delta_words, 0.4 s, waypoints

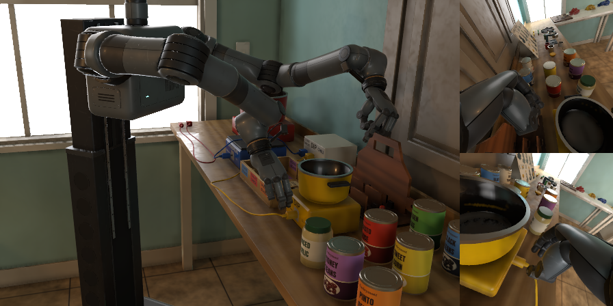R 142 491 1124, 23 97 4, 21 -1 -98, 29, tips 16 24 124, 26 69 124, 6 69 125, -13 40 67. L 364 330 1165, -35 92 -16, -54 -6 84, 0, tips 23 -44 81, 23 -47 124, 6 -44 75, -13 -40 67. Base. Camera 574, 0 31 95, 100 -1 0

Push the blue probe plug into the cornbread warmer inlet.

R left 77 up 63 away 39 tipaway 0 open 1t500500500i500501500m500501500r500500500 L up 53 tipaway 0t500500500i500501500m500500501r500500501
